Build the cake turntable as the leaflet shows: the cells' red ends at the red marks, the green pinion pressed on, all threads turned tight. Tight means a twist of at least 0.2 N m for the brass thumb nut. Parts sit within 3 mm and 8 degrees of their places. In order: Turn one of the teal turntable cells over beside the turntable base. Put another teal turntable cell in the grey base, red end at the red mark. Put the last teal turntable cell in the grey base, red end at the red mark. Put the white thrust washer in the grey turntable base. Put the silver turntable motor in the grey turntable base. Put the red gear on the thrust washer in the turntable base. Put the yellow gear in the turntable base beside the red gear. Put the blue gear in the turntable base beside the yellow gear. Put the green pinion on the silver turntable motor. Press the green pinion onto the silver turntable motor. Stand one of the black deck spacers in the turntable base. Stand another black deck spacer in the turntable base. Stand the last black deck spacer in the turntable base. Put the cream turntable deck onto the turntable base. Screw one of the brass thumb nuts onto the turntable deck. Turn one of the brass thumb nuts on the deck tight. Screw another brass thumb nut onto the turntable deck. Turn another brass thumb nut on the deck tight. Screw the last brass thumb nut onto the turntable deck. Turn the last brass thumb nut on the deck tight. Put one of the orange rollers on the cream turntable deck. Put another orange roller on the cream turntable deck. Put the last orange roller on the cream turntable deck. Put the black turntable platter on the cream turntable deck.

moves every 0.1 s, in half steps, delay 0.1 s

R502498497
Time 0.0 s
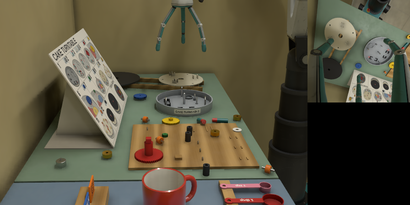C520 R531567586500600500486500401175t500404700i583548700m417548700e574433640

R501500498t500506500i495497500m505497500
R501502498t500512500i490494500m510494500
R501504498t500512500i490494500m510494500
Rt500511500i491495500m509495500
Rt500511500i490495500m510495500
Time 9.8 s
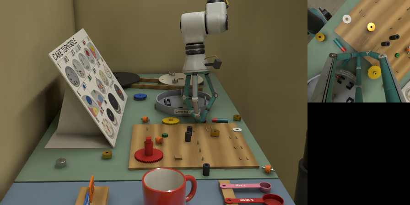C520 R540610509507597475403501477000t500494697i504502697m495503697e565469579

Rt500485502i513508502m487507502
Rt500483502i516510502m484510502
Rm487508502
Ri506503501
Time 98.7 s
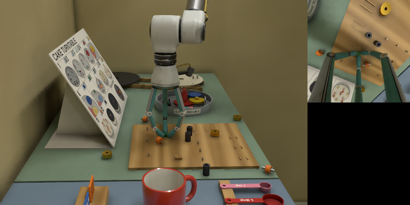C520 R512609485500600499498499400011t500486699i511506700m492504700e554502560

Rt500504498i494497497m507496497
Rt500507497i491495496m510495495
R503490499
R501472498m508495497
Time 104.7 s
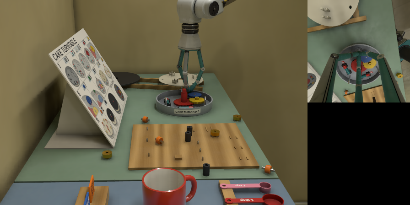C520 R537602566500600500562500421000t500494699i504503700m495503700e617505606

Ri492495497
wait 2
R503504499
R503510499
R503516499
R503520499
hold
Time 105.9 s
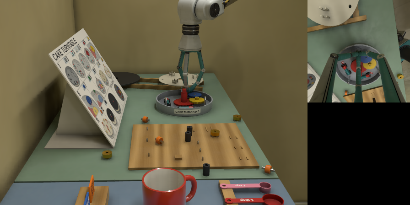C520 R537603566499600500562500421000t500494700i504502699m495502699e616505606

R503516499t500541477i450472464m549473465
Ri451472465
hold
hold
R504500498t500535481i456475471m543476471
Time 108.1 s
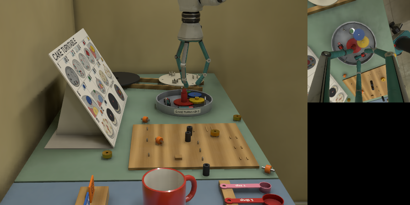C520 R535590543500600500556500417042t500473700i524514700m476514699e603503602

R492496361498522499500
R491498363498522499500e395480438
R491498363500520500500e394480428
R491498363499518502500e398478421
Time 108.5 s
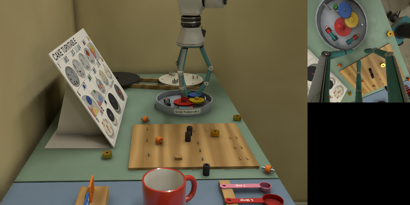C520 R533590519501600500545500411042t500473700i524514700m476514699e585500592

R492500364499516502500e404482415
R493514374499512502500
R496534389
R498550423498504499500
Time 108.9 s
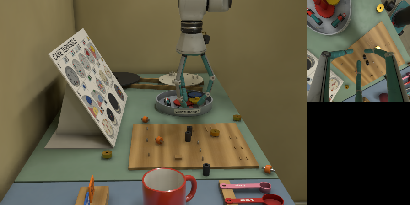C520 R531591496500600500536500407042t500473700i524514700m476514699e567496577

R500552458
R501536487
R502518497499500502500
hold
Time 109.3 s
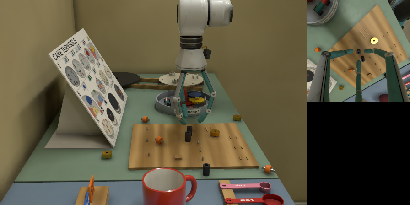C520 R530599486501600500534500406042t500473700i524514700m476514699e560499568

hold
hold
hold
R503510499t500505500i495497500m504497500
R503522499
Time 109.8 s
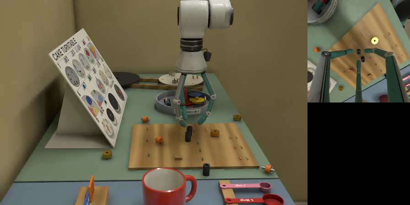C520 R530600486500600500534500406042t500473700i524514700m476514699e559499568

R504532500t500505500i495497500m504498500
R503530499t500505500i495497500m504498500
R504520500t500505500i495497500m504498500
R503508499t500505500i495497500m504498500
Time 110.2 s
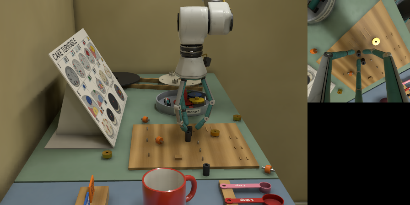C520 R530605487500600500535500406029t500479700i518510700m481511699e559501568

Rt500505500i495497500m504498500
Rt500505500i495497500m504498500
Rt500505500i495497500m504498500
Rt500505500i495497500m504498500
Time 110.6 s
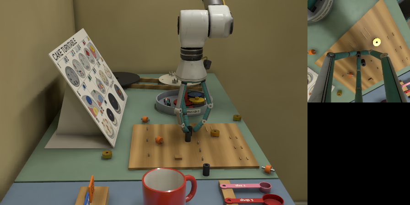C520 R530606487500600500534500406016t500486700i511506700m486508699e559502568

Rt500501499i498499499m501499499
Rt500505498i493496497m507496497
Rt500507497i491495496m510494496
Rm509495497
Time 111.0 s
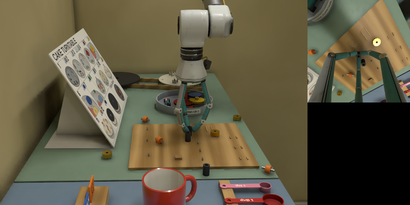C520 R530606487500600500534500406012t500488699i509505700m488507699e559502568

R503488499
R503472499e505484508
R498448511
R493424531
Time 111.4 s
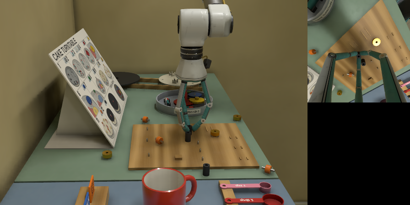C520 R530605487500600500534500406011t500489699i509505699m488507699e559501568

R484422563500492500500
R476438596500478500500
R470464620500462500500
R468482633500448500500e576506575
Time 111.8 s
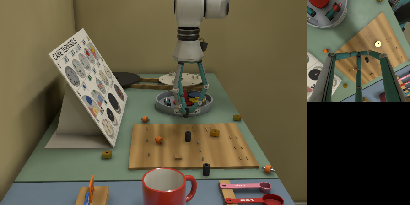C520 R528593495500600499538500408011t500489699i509505699m488507699e566497576

R466492634500438500500i490496496m508494497e574506567
R465496633502432501500
R466498632502434501500
R467498630502440501500
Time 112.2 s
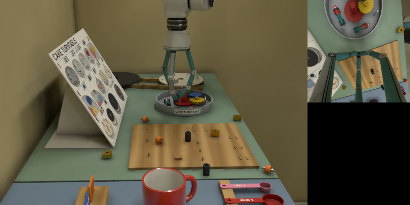C520 R521591518500600499566499425010t500489699i508505699m488507699e578498588

R473504613502454501500
R480514582
R489520548i492497497m509495497
hold
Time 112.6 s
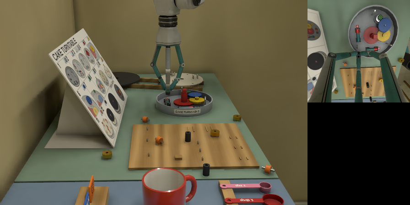C520 R516592538500600499585499447010t500489699i508505699m488507699e587500594

hold
hold
hold
hold
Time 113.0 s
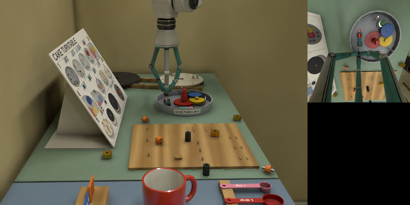C520 R515594541500600500586500448011t500489699i508505699m488507699e588500594

R501506498
R501514498
R500514500
hold
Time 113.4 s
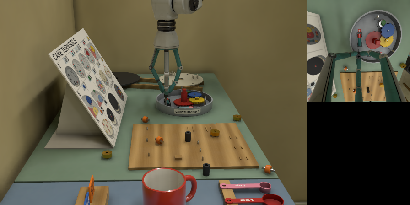C520 R515596541500600500586500448011t500489699i508505699m488507699e587500594

R503500499
hold
hold
R503514499
